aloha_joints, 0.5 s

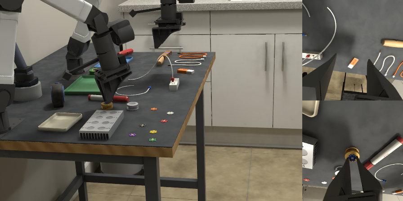R joints 40 12 111 43 90 2, 312 -91 29, 19 14 -97, -61 79 0, 19. L joints 1 24 76 80 90 0, 396 295 119, 1 0 -100, 1 100 0, 75. Camera 793 -1476 501, -23 92 -32, 97 22 -5
[0.013, 0.417, 1.328, 1.390, 1.570, 0.005, 1.00, 0.693, 0.215, 1.944, 0.746, 1.579, 0.031, 0.25]

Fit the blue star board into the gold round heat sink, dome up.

[0.013, 0.417, 1.328, 1.390, 1.570, 0.005, 1.00, 0.693, 0.215, 1.943, 0.766, 1.580, 0.037, 0.23]
